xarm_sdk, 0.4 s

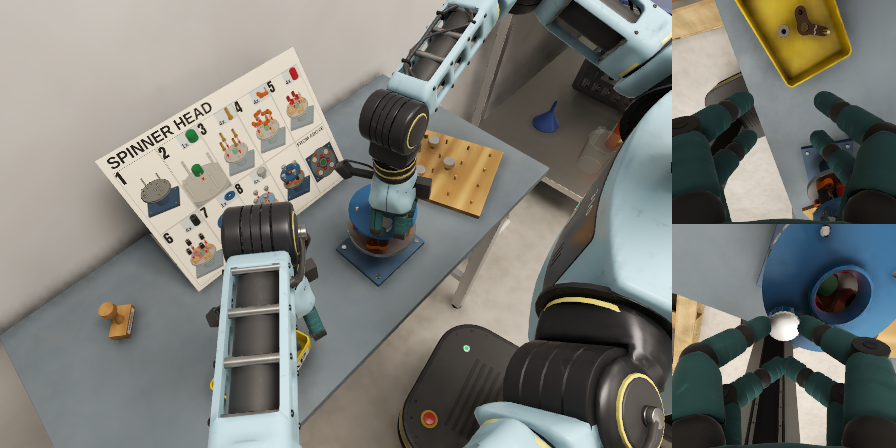R 350 45 160, -8 -2 -100, 24 -97 0, 17, tips 19 -16 130, 19 17 130, -19 4 126, -19 -5 126. L 386 275 175, 0 0 -100, 91 -42 0, 46, tips 19 31 131, 19 -31 131, -19 -32 131, -19 31 131. Base. Camera 184 406 739, 36 -44 -82, -82 -57 -5
right.set_servo_cartesian([349.6, 44.6, 159.9, 179.9, 4.6, 13.9])
right.set_gripper_position(128)
right.move_thumb(18.8, -16.3, 129.6)
right.move_index(18.6, 16.8, 130.5)
right.move_middle(-18.6, 4.2, 126.3)
right.move_ring(-18.6, -4.8, 126.0)
left.set_servo_cartesian([385.8, 275.3, 174.6, 179.8, 0.1, 65.3])
left.set_gripper_position(350)
left.move_thumb(19.1, 30.8, 130.8)
left.move_index(18.6, -31.5, 131.1)
left.move_middle(-18.6, -31.6, 131.2)
left.move_ring(-18.6, 31.5, 131.3)
base.move(0.0, 0.0, 0.0)

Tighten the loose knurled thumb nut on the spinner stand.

right.set_servo_cartesian([357.3, 40.4, 161.7, 180.5, 4.7, 39.4])
right.set_gripper_position(157)
right.move_thumb(18.8, -19.8, 130.0)
right.move_index(18.6, 20.1, 130.6)
right.move_middle(-18.6, 7.6, 126.6)
right.move_ring(-18.6, -8.2, 126.3)
left.set_servo_cartesian([385.8, 275.3, 174.7, 179.8, 0.1, 65.3])
left.set_gripper_position(348)
left.move_thumb(19.1, 30.6, 130.4)
left.move_index(18.6, -31.6, 131.1)
left.move_middle(-18.6, -31.9, 130.7)
left.move_ring(-18.6, 32.0, 131.4)
